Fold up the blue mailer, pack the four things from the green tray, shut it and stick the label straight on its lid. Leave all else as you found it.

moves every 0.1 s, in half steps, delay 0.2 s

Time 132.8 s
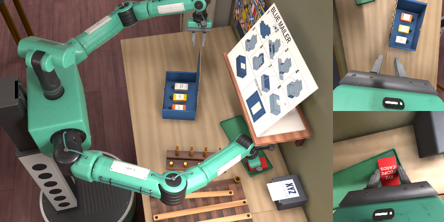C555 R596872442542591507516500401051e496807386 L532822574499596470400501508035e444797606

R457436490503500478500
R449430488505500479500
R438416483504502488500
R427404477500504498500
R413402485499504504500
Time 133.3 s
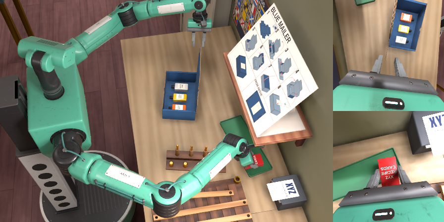C555 R587860440555583509516500401051e490800371 L531822574499596470400501508035e443797606

R403414500499504506500
R393440525499506504500e481466479
R388464548499506504500e494468499
R388482562499504506500
R387494570499504506500
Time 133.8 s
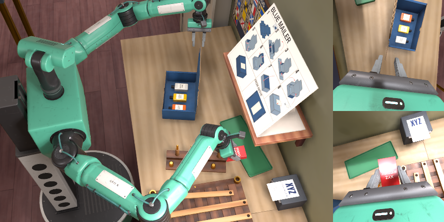C555 R563838440555583507512501401051e481790358 L531822574499596470400501508035e444797606

R386496572499506506500
R386494572499506504500
R386494572501504504500
R386496574501504506500e531474567
R388496573499504506500e532472582
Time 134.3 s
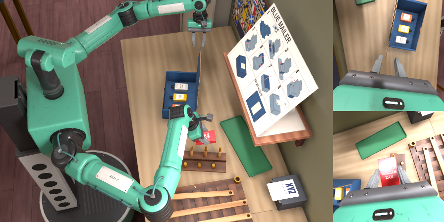C555 R533835458552585504507500400051e484784364 L532822574499596470400501508035e444797606

R388496573499504506500e531472590
R388496575499506504500
R392496575499506504500
R404502587501504504500
R427510600501504506500
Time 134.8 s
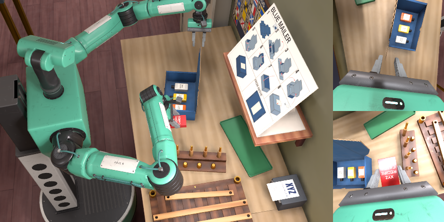C555 R502834478549587501502500400051e492776386 L532822574499596470400501508035e444797607

R470520611499504506500e513506629
R511528615499504504500e507516616
R547534610501504504500e504528598
R568536601501504504500
R579536594502504502500
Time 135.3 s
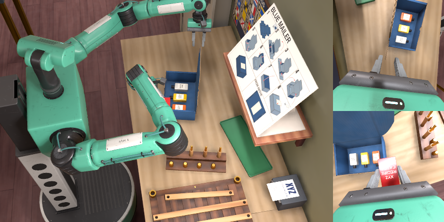C555 R488839506546589498497500400051e496775421 L531822575499596470400501508035e444797606

R580534591502504502500
R568528577
R550522556500502500500
R528510526
R511500506
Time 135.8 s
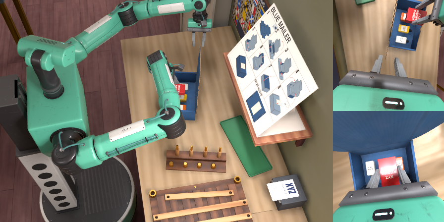C555 R507848532542591497493500400051e495784442 L532822575499596470400501508035e444797607

hold
hold
hold
hold
R503498496
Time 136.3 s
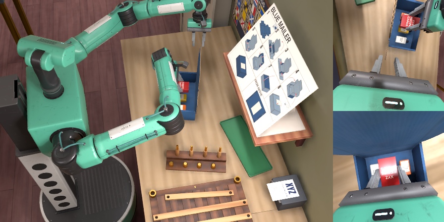C555 R511850536542591496492499400051e494786446 L531822574499596470400501508035e444797607

hold
hold
hold
R501524496
R501552496
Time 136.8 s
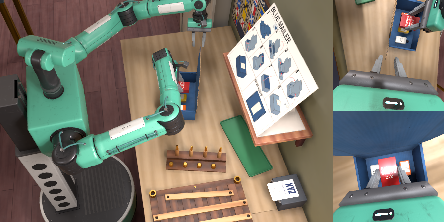C555 R511850536542590496492500400051e494786446 L531822574499595470400501508035e444797607

R501566496
R500564498
R496548497
R496528497502500500511
R496512497
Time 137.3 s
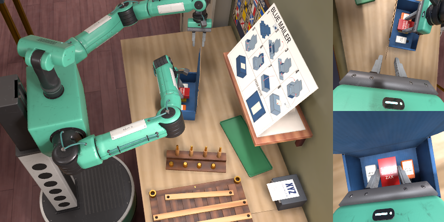C555 R512863536542590496492499400051e495793447 L532822574499595470400501508035e444797607

R498502498
hold
hold
hold
R490468499
R480434497500502500500
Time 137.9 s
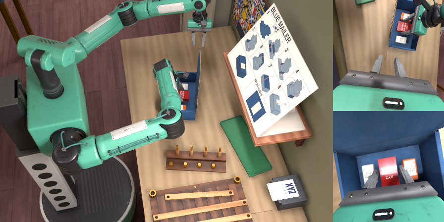C555 R512867536542591497492500400062e495796447 L531822574499595470400501508035e443797607

R474408484504508503500
R472402468507518505473
R480418443514536512500
R487438423522550517500
R492448414523556520500
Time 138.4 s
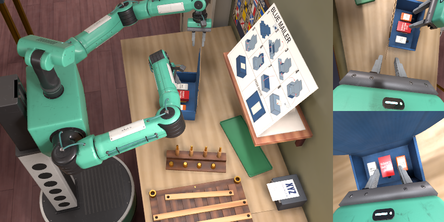C555 R506848532539592497482504402045e495786443 L531822574499595470400502508035e443797607

R493450412523556520500
R490450414523556520500
R490450414523558520500
R493450412523558520500
R496450415523556520500
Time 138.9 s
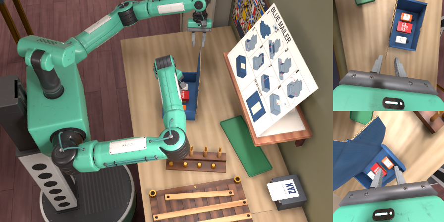C555 R504833509522598502434516426035e498783417 L531822574499595470400501508035e443797607

R515452423523556520500
R540456437523556520500
R566468465523556520500
R582480492523554520500e497514479
R578488505520546515500
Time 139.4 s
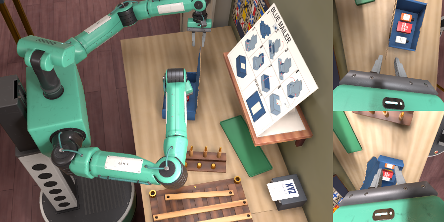C555 R509821489508598517404513475035e495784390 L531822574499596470400501508035e443797607

R557492508515534510500
R530496504507520505500
hold
hold
hold
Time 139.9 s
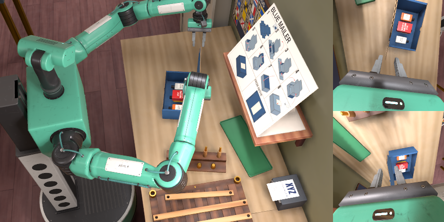C555 R525818490505596528400502508035e495787387 L532822574499596470400501508035e443797607

hold
hold
hold
R496498499
hold
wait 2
